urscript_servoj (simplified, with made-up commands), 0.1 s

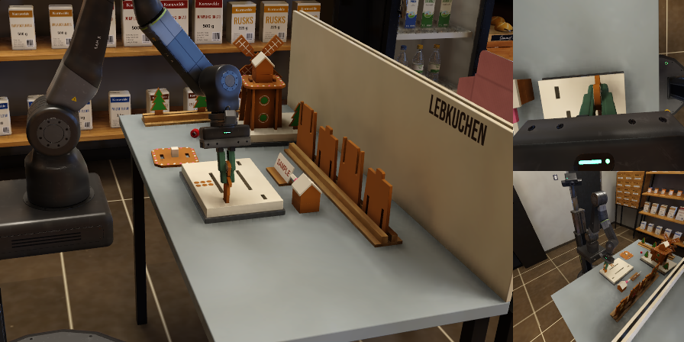R joints 4 29 112 -28 41 109, 434 -153 100, 0 -31 -95, -100 2 0, 8. Torso joints 426. Base. Camera -9 -1570 775, 31 86 -40, 95 -32 4
servoj([0.0673, 0.5143, 1.9509, -0.4942, 0.7189, 1.9048])
rq_move(237)
set_torso([0.426])
set_base([0.000, 0.000, 0.0000])

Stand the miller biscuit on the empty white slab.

servoj([0.0306, 0.5260, 1.9762, -0.5915, 0.7252, 2.0236])
rq_move(236)
set_base([0.000, 0.000, -0.0001])
